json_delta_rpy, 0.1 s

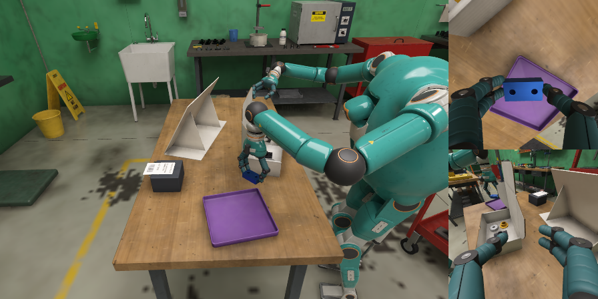R 550 -244 1012, 29 89 -36, 95 -31 0, 50, tips 0 -34 145, 12 33 146, -12 33 147. L 502 277 921, 0 1 -100, -81 59 0, 59, tips 0 38 145, 12 -38 147, -12 -37 147. Base. Camera 415 1014 1495, 21 -81 -54, -97 -24 -2

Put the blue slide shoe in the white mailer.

{"left": {"position": {"x": -5.6, "y": -21.8, "z": 1.0}, "rotation": {"roll": -0.3, "pitch": 0.0, "yaw": 2.4}, "grip": 0.35}}
